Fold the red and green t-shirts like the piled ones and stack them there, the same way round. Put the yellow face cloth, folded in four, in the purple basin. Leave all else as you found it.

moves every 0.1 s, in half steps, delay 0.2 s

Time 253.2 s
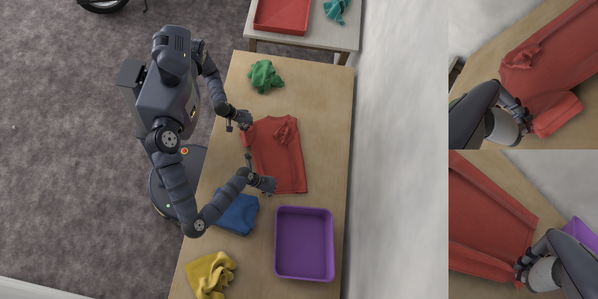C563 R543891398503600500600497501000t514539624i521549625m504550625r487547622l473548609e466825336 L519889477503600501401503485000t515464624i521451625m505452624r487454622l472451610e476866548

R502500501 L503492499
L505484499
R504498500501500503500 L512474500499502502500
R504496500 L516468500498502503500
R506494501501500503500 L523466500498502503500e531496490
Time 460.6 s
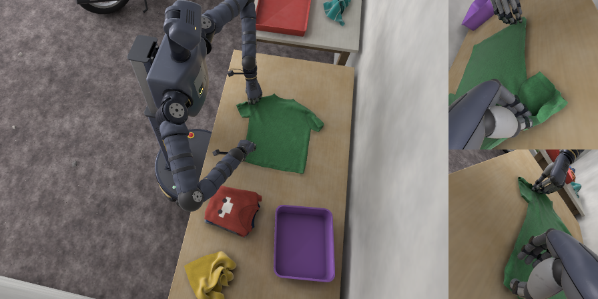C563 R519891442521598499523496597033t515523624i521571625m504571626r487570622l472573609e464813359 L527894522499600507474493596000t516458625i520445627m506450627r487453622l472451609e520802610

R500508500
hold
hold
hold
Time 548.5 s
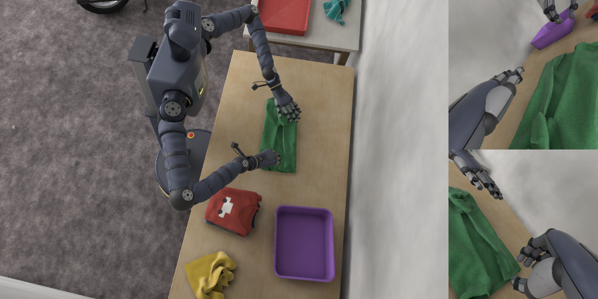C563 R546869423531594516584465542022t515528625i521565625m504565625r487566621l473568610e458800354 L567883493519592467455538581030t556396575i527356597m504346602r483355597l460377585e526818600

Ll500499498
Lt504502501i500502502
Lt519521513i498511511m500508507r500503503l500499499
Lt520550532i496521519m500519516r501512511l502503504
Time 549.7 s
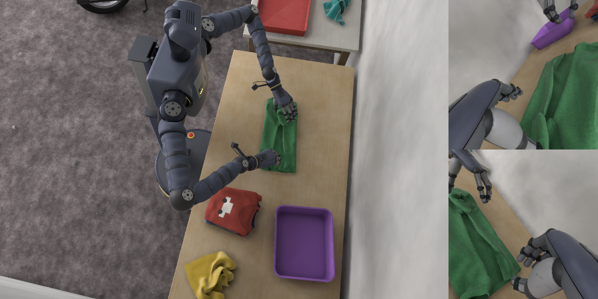C563 R546869423531594516584465542022t515528625i521565625m504565625r487566621l473568610e458800354 L567883493519592467455538581096t522509624i521394624m504393625r487391621l471395602e526818600

R499500502499494502500 L504488489503504502500t497485501i500512501m500512500r500512500l500510505
R499500502498490503500 L508478479507506504500t499487500i500512500m500512500r500512500l500508504
R496500502498486503500m500502500 L511468469509508505500t500490500i500512500m500512500r500512500l500507503
R496502502497482505500 L514460460510510506500t500489500i500513500m500512500r500512500l500510502
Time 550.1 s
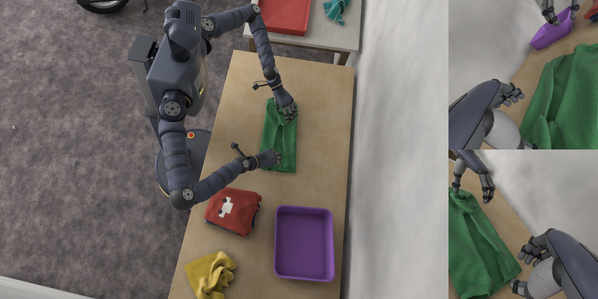C563 R545869423530594516583466544032t515523625i521570625m504570625r487571621l472573610e458799354 L568882492518593468456537582085t515502625i521403625m504401625r488401622l472402605e528816599

R495502504497480505500 L513460454514512508500t500486500i500513500m500512500r500512500l500511502e564412438
R495502504497478505500 L514462453515512506500i500512500m500512500r500512500l500513501e561402427
R495502504494476506500e524468507 L513466450513512505500t500491500i500505500m500512500r500511500l500511500e551406421
R495502504494476506500 L512472449511510504500t500498500i500505500m500505500r500505500l500504500
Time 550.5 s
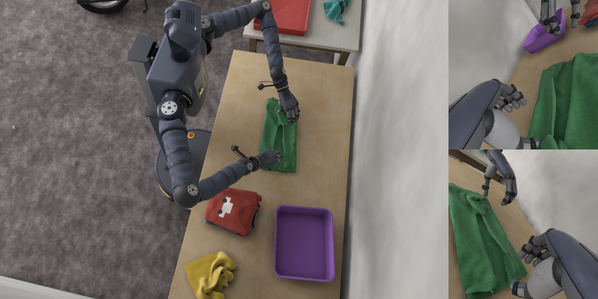C563 R544870424525595518578469555036t515522625i521572625m504572625r487573621l472574610e463792355 L570874484511596474461528587056t515488625i521418625m504416625r488416622l472415609e540802589

R493500508494474506500e559424526 L510482448511510504500t500498500i500504500m500504500r500504500l500503500
R501494503494476503500e550438525 L510490452510508503500t500498500i500503500
R494504503494478506500e529472515 L509496461505506503500t501488498i500506499m500505499
R490506501493480508500 L503500467505506503500t500496500i500502500m500502500
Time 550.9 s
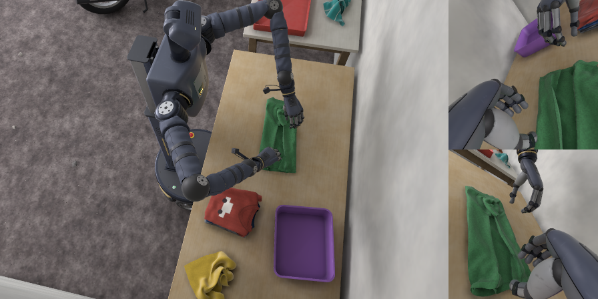C563 R544870425519596518568474569036t515521625i521572625m504572625r487573621l472574610e471782358 L572868472506598483468518593039t515480625i521427625m504426625r488426622l472424610e549783571

R492504502493480508500 L502500464504506500500t500501500i500499500m500499500
R494504503494478506500e521492512 L504504454506506501500m500498501
R494504506492476505500 L509506445508506502500m500499500
R496504502494480503500e519494511 L509504445506506501500e487458388
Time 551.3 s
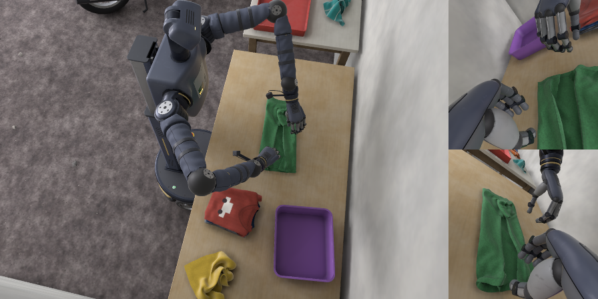C563 R542871426513598516559479578036t515521625i521572625m504572625r487573621l472574610e477777361 L573869464503599487472513595033t515476624i521429625m504428625r488427622l472425610e551774555

R496502502496482502500 L506504455504504500500e491490432
R495502504495484504500e512500507 L502506464504504500500e498508457
R497502510494482503500 L503508460504504500500e496514456
R497504510492478502500e518502508 L504510446503504502500e493518445
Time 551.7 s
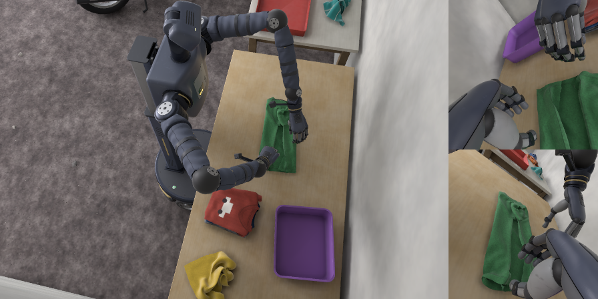C563 R541872426508599514546484587036t515521625i521572625m504572625r487573621l472574610e480776363 L575870453502600492476509597036t515478624i521427625m504428625r488427622l472425610e549766533

R496508507494476503500e518508508 L502512438503504502500e492524442
R496508507494478503500e518510508 L502514438504504500500e492528447
R498512508494480503500e518514508 L499518446e492530451
R497514512495480501500e518518508 L496520451500502500500e491532455
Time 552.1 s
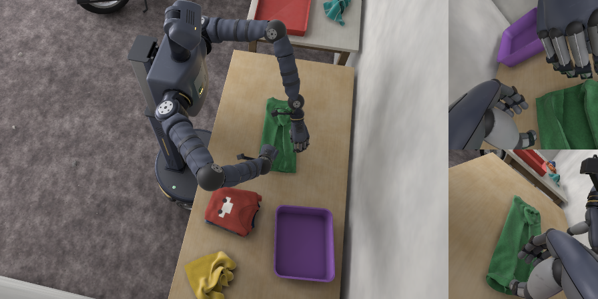C563 R540873428504599510533489594036t515521625i521572625m504572625r487573621l472574610e484776365 L575872444501600494479506598036t515478624i521427625m504428625r488427622l472425610e547770521

R501522514495484501500e518526508 L496526460e494536466
R503530515496486500500e518532508 L495532465500500500500e496540475
R502532513497490501500e517532507 L496530472e498538480
R501524510498494499500e510528503 L497524482
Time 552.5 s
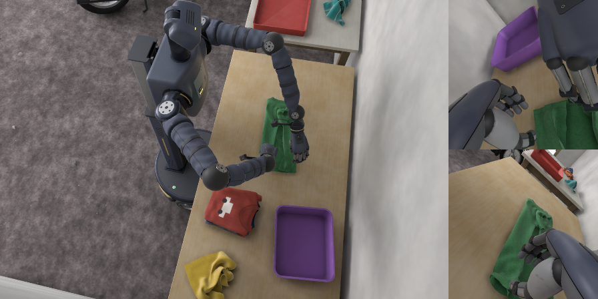C563 R540877430501600505519495598036t515521625i521572625m504572625r487573621l472574610e488780366 L574877432500600496481504598036t515478624i521427625m504428625r488427622l472425610e545777512

R500514507 L498514492
R500504504500498500500
hold
L500500500
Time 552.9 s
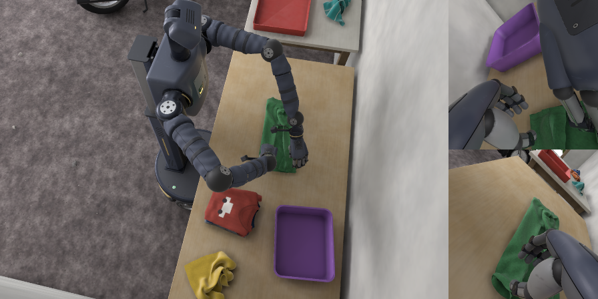C563 R540882432501600504515496599036t515521625i521572625m504572625r487573621l472574610e491786367 L574882428500600496480504598036t515478624i521427625m504428625r488427622l472425610e545783508

R500500500
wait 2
R500506500 L500504500
R502512501500502500500 L501512498
R502520504e499524497 L499520497
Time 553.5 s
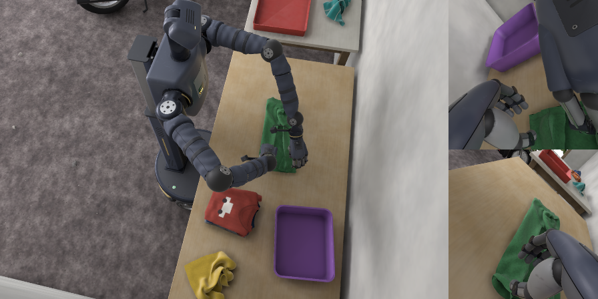C563 R540882432501600504514496599036t515521625i521572625m504572625r487573621l472574610e491786367 L574882428500600496480504598036t515478624i521427625m504428625r488427622l472425610e545783508

R502526504 L499526497
R502532501 L499532497e503534502
R502534501 L501534498
R500534500 L500532500
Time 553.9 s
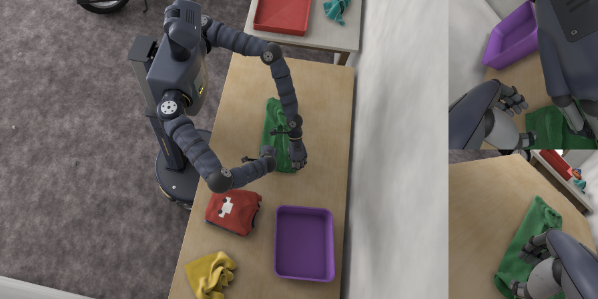C563 R540887433501600504515496599036t515521625i521572625m504572625r487573621l472574610e491790368 L574887428500600496480504598036t515478624i521427625m504428625r488427622l472425610e544787507

R499528502 L500526500
R500520500 L498520499e500524504
R500514500 L500514500e500520507
Le501512505
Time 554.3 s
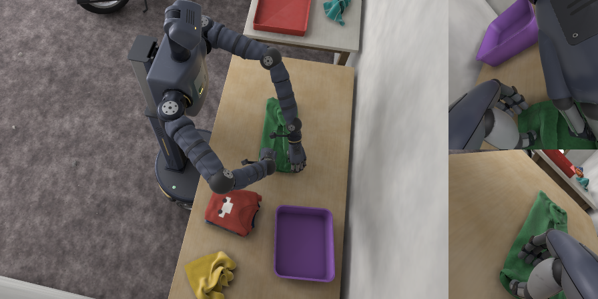C563 R540894433500600504515496599036t515521625i521572625m504572625r487573621l472574610e493795369 L574893427500600496480504598036t515478624i521427625m504428625r488427622l472425610e544794507

R499502502 L500502500
hold
hold
hold
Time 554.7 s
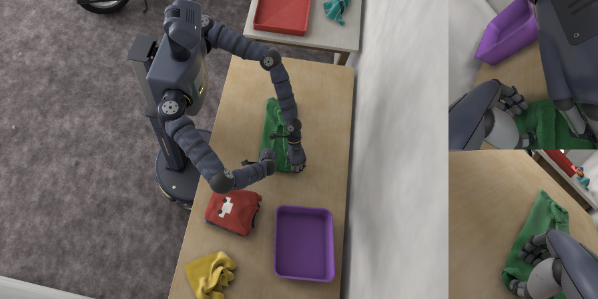C563 R541895433501600504515496599036t515521625i521572625m504572625r487573621l472574610e493797369 L574895427501600496480504598036t515478624i521427625m504428625r488427622l472425610e545797509

L499502502t500501500
R500502500 L499504502
R500504500 L500506500
R500504500 L500508500
R500504500 L500508500
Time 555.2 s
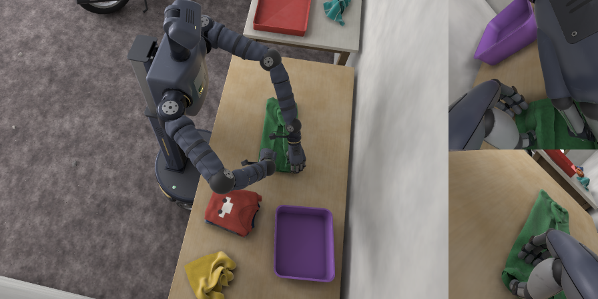C563 R541895433501600504515496599036t515521625i521572625m504572625r487573621l472574610e493797369 L574895427501600496480504598036t515478624i521427625m504428625r488427622l472425610e545798509

hold
L500508500
R500504500m500501500 L500510500
R500506500
Rr500500501 L499508502
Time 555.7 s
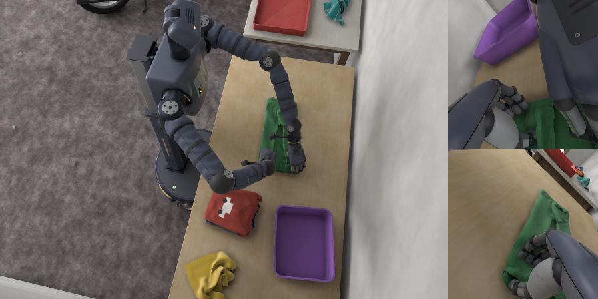C563 R540895433501600504515496599036t515521625i521572625m504572625r487573621l472574610e493797369 L574895427501600496480504598036t515479624i521427625m504428625r488427622l472425610e544798508

R502504501500500500500 L499508502498500499500
Lt501501501
R500506500m500502501r500501500 L500510500
hold
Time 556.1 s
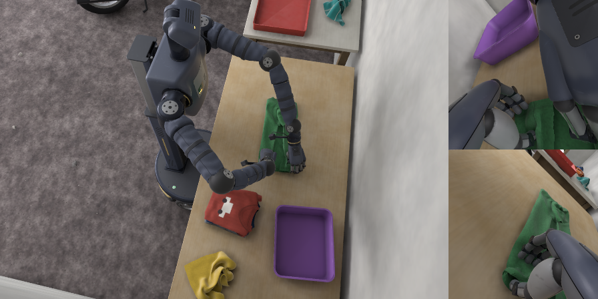C563 R540896433501600504515496599036t515521625i521572625m504572625r487572622l472574610e493797369 L574895427501600496480504598036t515479624i521427625m504428625r488427622l472425610e544798508

hold
Rt500502500m500501501r500499500 Lt501499500m500501500r500501500
Rt500506500i500495500m500496500r500495500l500496500 L499510502t500495500i500504500m500505500r500505500l500504500
R502506501 L498510503
R501506503t500505500i500495500m500495500r500495500 L500510504t500495500i500504500m500505500r500505500l500504500
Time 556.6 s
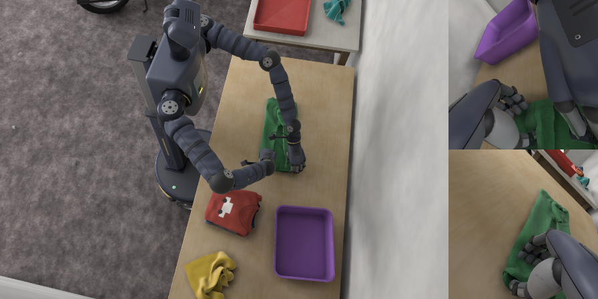C563 R540896433501600504515496599036t515521625i521572625m504572625r487573622l472574610e493797369 L574895427501600496480504598036t515479625i521427625m504428625r488428622l472425610e544798508

R501506503t500505500i500495500m500496500r500495500l500495500 Lt500495500i500504500m500505500r500505500l500505500
Rt500505500i500495500m500496501r500495500l500495500 L499510502t500495500i500504500m500505500r500505500l500505500
R502506501t500505500i500495500m500496501r500494500l500495500 L499510502t500495500i500504500m500505500r500505500l501506500
R501506503t500505500i500495500m500496501r500494500l500494499 L501510503t501494500i500504500m500505500r500505500l501506500
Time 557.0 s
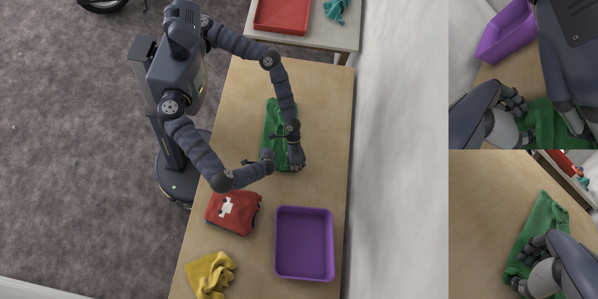C563 R541896434501600504515496599025t515527625i521566625m504567625r487567622l472570610e493798370 L574895428501600496480504598027t515475625i521432625m504434625r488434622l472430610e545798508

R501508503t500505500i500495500m500495500r500494500l500494500 L501510503t501494500i500504500m500505500r500505500l500506500
Rt500505500i500495500m500495500r500494500l500494500 L500510504t501494500i500505500m500505500r500505500l500506500
R500508500t500505500i500495500m500495500r500494500l500495500 Lt500494500i500505500m500505500r500505500l500506500
Rt500506500i500494500m500496501r500494499l500494500 Lt500493500i500505500m500505500r500505500l500506500
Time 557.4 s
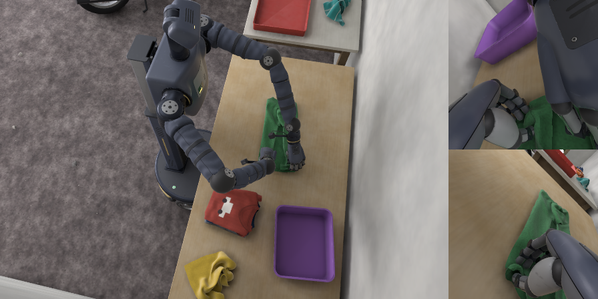C563 R541896435502600504515495599013t515533625i521560626m504561625r487561622l472562609e494798370 L574895429501600496480504598017t515471625i521437625m504440625r488440622l473438610e545797509

R501508498t500506500i500494500m500496501r500493499l500494500 L500510500t500493500i500505500m500506500r500505500l500506499
Rt500507499i500494499m500496500r500494499l501494500 Lt501492499i500505500m500506500r500505500l500506499
Rt501509499i500493499m500495500r500495500l501494500 Lt501498499i500506500m500506500r500505500l500506500
R500508496t501506499i500493498m500495500r500495500 Li500506499m500505499r500505500
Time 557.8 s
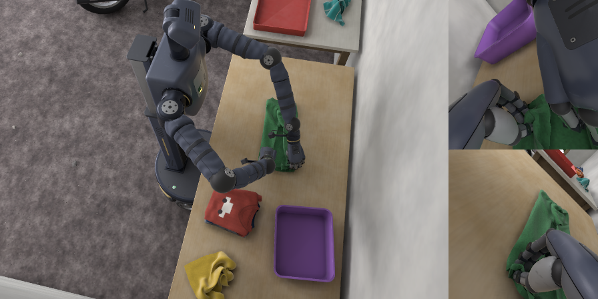C563 R541896435502600504515495599004t514537625i521555626m504556625r487554622l472555610e494798370 L573895429501600496480504598006t514465625i521442626m504446626r488446622l472445610e545797510

Rt501511496i499494498m500498499 Li500507499
Rt503526490i498487495m501494497 Li500507498
Rt505538482i497481491m501491495 Lt501498500i500505499
Rt505540479i497478490m501490495 Lt502484495i499508497m501505498
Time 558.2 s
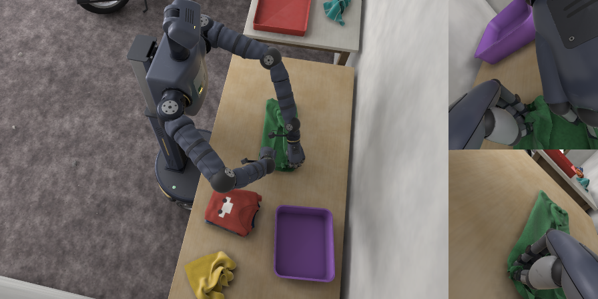C563 R541895435502600505515495599000t515537626i522552626m504553626r487549622l473549610e494797370 L573895429501600496480505598000t514465625i521447626m504452626r487452622l472451610e545797510

Lt504471488i498514493m501508496
Lt505463482i498519490m501511494
hold
hold
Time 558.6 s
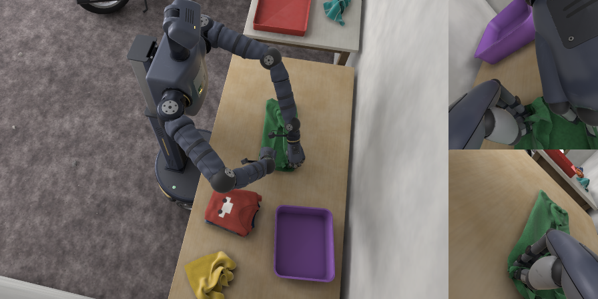C563 R541896435502600504515495599000t515539626i522552626m505553625r487549622l473549610e494797370 L573895429501600496480505598000t514463624i521449626m504452626r488453622l472451610e545797510

R501502498 L500502500
R500496500499500502500 L499496502
R500488500 L501488503
R501476503497500501500 L501476505
R500468507 L500468507497500501500e509478519
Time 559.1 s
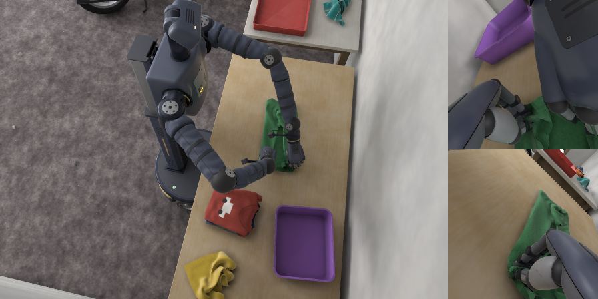C563 R541895435501600504515496599000t515539625i522552626m505553625r487548622l473549610e494797370 L573895429501600496480505598000t514461624i520448626m505451626r488453622l472451610e545796510

R501464510497500501500 L501466505e509480519
R501468505 L501468505497500501500e509480517
R501472505499500502500e498484499 L500472504e506478513
R499480502499500502500e498494499 L502480504e505486512
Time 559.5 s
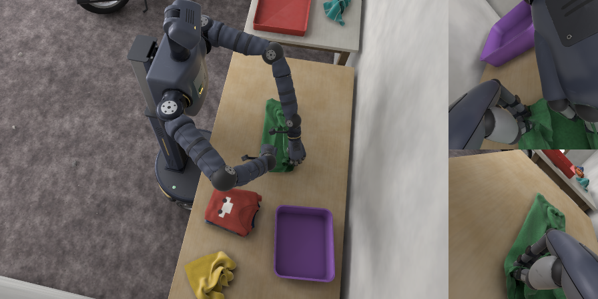C563 R541890436501600503515497599000t515539625i522552626m505553625r487548622l473549610e495791370 L573890430501600495480505598000t514461624i520448626m505451626r488453622l472451610e547792513

R501486503e498496499 L502486501
R501494503e500500500 L499494502
Re500502500
L500500500
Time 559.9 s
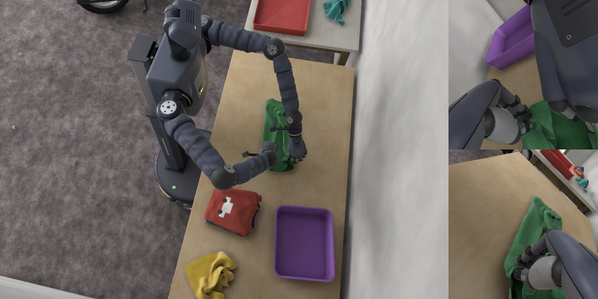C563 R541884437500600502515498599000t515539625i522552626m505553625r487548622l473549610e495788370 L574884431501600494480506598000t514461624i520448626m505451626r488453622l472451610e548788515

hold
hold
hold
hold
R500492504497500501500 L500492504498500499500
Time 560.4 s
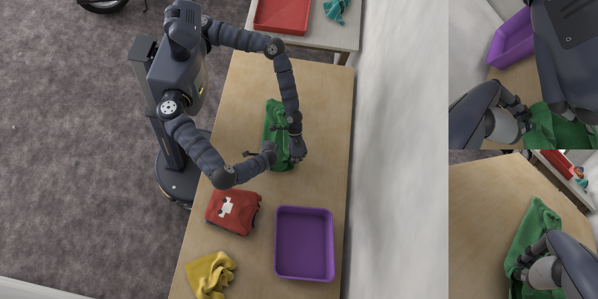C563 R541884437500600502515498599000t515539625i522552626m505553625r487548622l473549610e494788370 L574884431501600494480506598000t514461624i520448626m505451626r488453622l472451610e548788516

R499484509 L500484512497500498500
R502474517 L502474520494498499500
R502468524497500501500e506482506 L501468526494500499500
R503464530496500500500e510478511 L502464532492500498500
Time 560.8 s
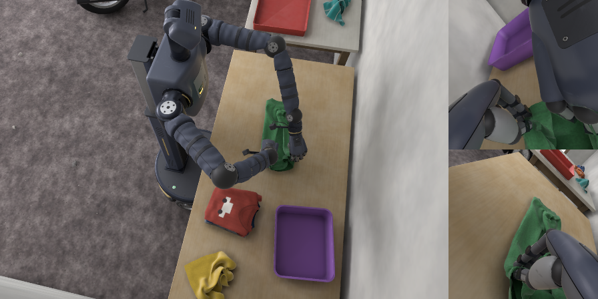C563 R541882438499600501515499599000t515539625i522552626m505553625r487548622l473549610e495786371 L574882433501600492480508598000t514461624i520448626m505451626r488453622l472451610e549786517

R503462534496500500500e514472515 L504462537492500498500
R504462540e521464524 L504460540494500499500
R504462544497500501500e523464528 L505460542494500499500
R505462547 L505464547496500500500
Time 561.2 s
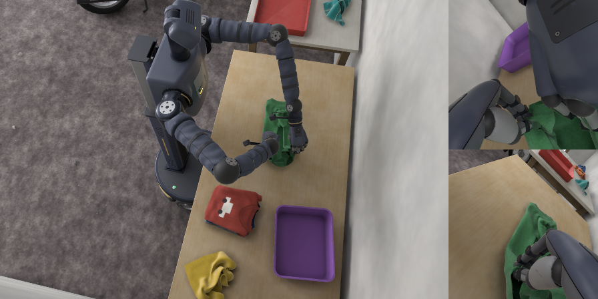C563 R542874445500600498515502599000t515539625i522552626m505553625r487548622l473549610e498781373 L575874440503599486480514597000t514461624i520448626m505451626r488453622l472451610e551780527

R507464548 L505466547496500500500
R507470548497500501500 L505470547496500500500
R506476550 L506476550496500500500
R506484552498500499500 L506486552
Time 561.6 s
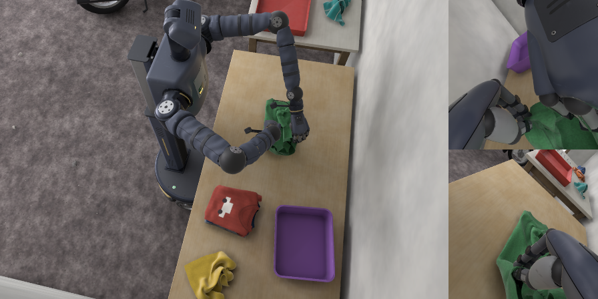C563 R544866455499600497515503599000t515539625i522552626m505553625r487548622l473549610e503774379 L576866449504598482480518596000t514461624i520448626m505451626r488453622l472451610e552775539

R506492552498500499500 L507494555496502500500
R508496553 L507496555
R507498555497500501500 L509498556496500500500e492526572
R506498557 L507498555496500500500
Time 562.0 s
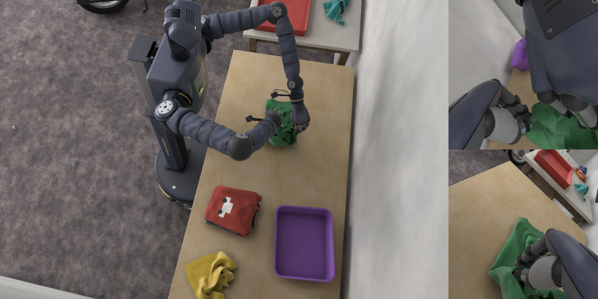C563 R545863466499600495515505599000t515539625i522552626m505553625r487548622l473549610e509768389 L577863461505598479480521596000t514461624i520448626m505451626r488453622l472451610e552774553

R508498558 L507500560496500500500
R506498557498500499500 L506498557496500500500
R507498555 L507500555496500500500
R505502554497500501500 L505504554496500500500
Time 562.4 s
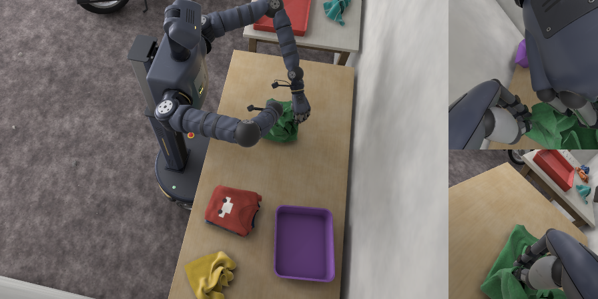C563 R547863478499600493515507599000t515539625i522552626m505553625r487548622l473549610e515766400 L579863473505597476480524595000t514461624i520448626m505451626r488453622l472451610e549780568

R506508552 L505510554496500500500
R506518552 L506518552496500500500
R507524551498500499500 L507524551496500500500
R507530548497500501500e518526552 L507530548496500500500
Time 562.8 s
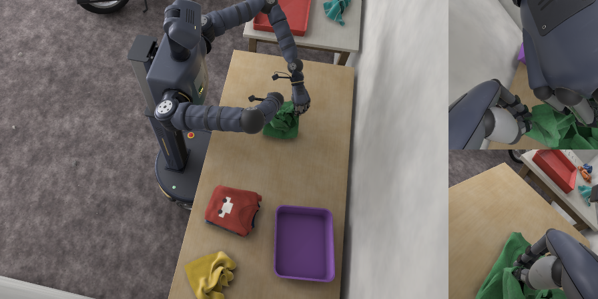C563 R548864490498600491515509599000t515539625i522552626m505553625r487548622l473549610e520765413 L581864485506596473481528594000t514461624i520448626m505451626r488453622l472451610e545786582

R505534547497500501500e517538542 L505534547496500500500
R504536544498500499500e515544534 L504536544494500499500
R504536540498500499500e512544530 L504538540494500499500
R505538535498500499500e511546532 L504540537494500499500
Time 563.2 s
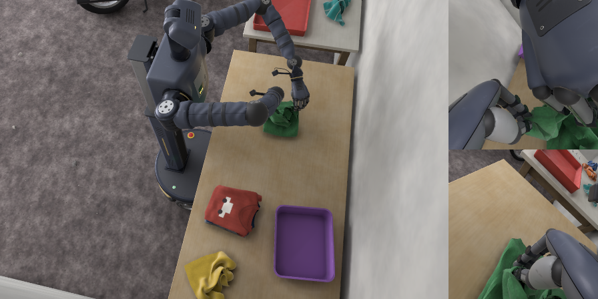C563 R550871501498599489514511598000t515539625i522552626m505553625r487548622l473549610e524771424 L582871495506595470481531593000t514461624i520448626m505451626r488453622l472451610e539796591

R504542533498500499500e509548528 L504542533494500499500
R503542527496500500500e507550527 L503542530494500499500
R503538523e503546518 L503538523
R500528516e503538511 L502530517497498498500
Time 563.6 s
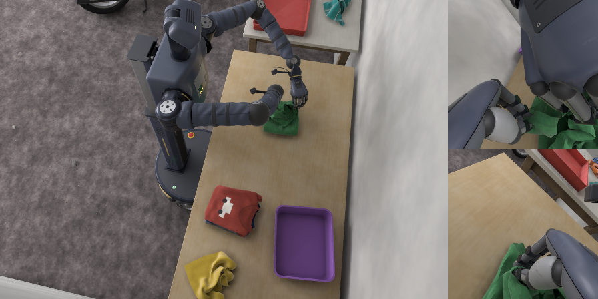C563 R551879508498599488515512598000t515539625i522552626m505553625r487548622l473549610e526781430 L583878502507594466481535592000t514461624i520448626m505451626r488453622l472451610e533807596

R499520509e501526505 L501520510
R501510503e501512505 L500510504
Re502504504
hold
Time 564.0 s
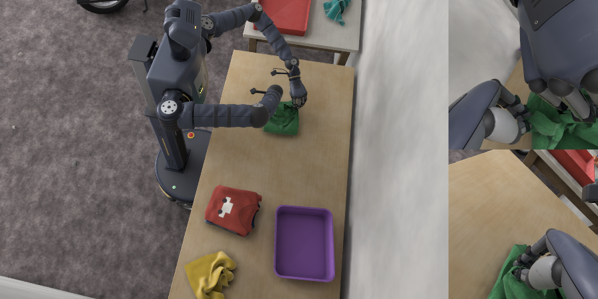C563 R551886511498599486515514598000t515539625i522552626m505553625r487548622l473549610e527789433 L584885506508593463481538591000t514461624i520448626m505451626r488453622l472451610e530813597

hold
R499502502t505538480i497479490e499510497 L500502500t505467483i499520491
Rt503528487i497486494m500495497r500504500l499504500e500514496 L499502502500502500500t504476489i499512494m499505496r500496500l500496500
R501502503t501507496i499501498m499504499r500511501l498513501 Lt502495497i500496499m499493498r499486501l499489500
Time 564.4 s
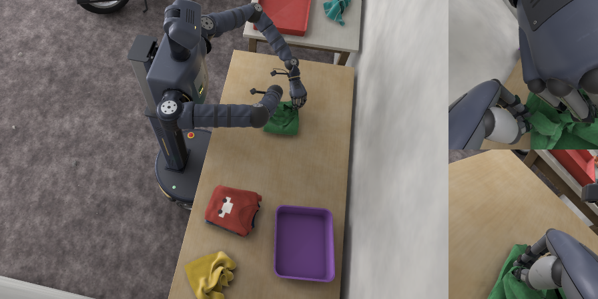C563 R551886511498599486514514598000t515539625i522552626m505553625r487548622l473549610e527790433 L584886506508593463481538591000t514461624i520448626m505451626r488453622l472451610e530813597

Rt501492499i500510500m499510500r500514500l499513500e500516496 L502502501t501509500i501488500m499485499r500484500l500483500
R501502503t501489499i502513500m499510500r501509499l501513500 L501502503t501513501i502486500m500485500r501489500l500487500
R499502502497500501500t501487500i501511499m500508501r501508499l501507499e499516497 L501502503t500514502m500489501r501493499l500492500
R501502503t500494500i500504499m500503500r500505500e498512496 Lt500506501i500496500m500496500l501496500
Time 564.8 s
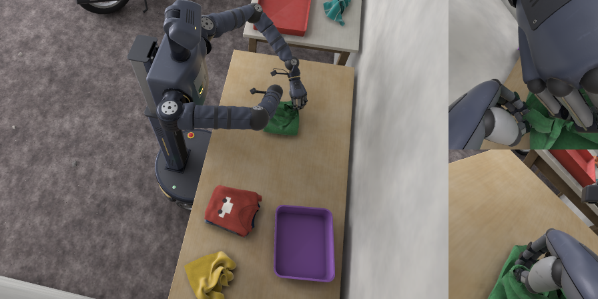C563 R551886512498599486515514598006t515538624i521558626m504560625r487559622l471561610e527792432 L584886507508593463482538591007t515463623i521441625m504441625r487439622l472438610e530814597

R501502503500500500500e499516497 L501502503t500501500
R501502503l500501500e499516495
Re499512495 L499504502i500501500
Ri500499500
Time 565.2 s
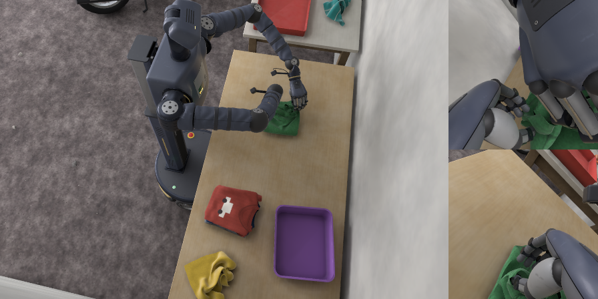C563 R551887513498599486514514598021t515529624i521565625m504565625r487565621l472566609e527796432 L584887507508593463482538591023t515472624i521434625m504434625r488435621l473432610e530814597

hold
hold
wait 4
R500492504 L501492503502500501500
R500484507503500499500e500504493 L500484507
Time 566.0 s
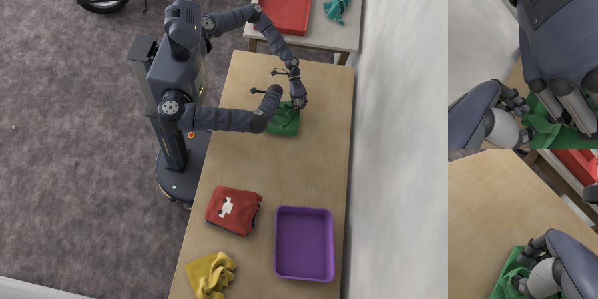C563 R552887513498599486514514598021t515529624i521564625m504565625r487565621l472567609e526797431 L584887507508593463482538591022t515472624i521435625m504434625r488435621l473432610e530814597

R499472509e497510482 L503476511503500502500
R498466508504500500500e498512480 L505470515
R499466506505502499500e498508480 L507468516504500500500
R496472502505502499500e497510477 L505472519506500501500
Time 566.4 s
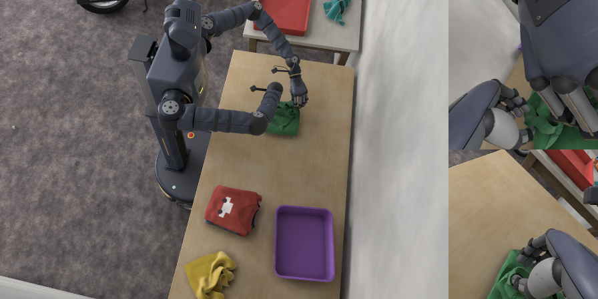C563 R551882515498599487514513598021t515529624i521564625m504565625r487565621l472567609e526798429 L585883509507593465481536591022t515472624i521435625m504434625r488435621l473432610e530811598

R494474499504504500500e498506480 L506474517506500501500
R485478503504502500500e496514479 L505478515506500501500
R467478520507496500500e479588476 L504480514
R476478514507500500500e452664479 L505484512503502502500
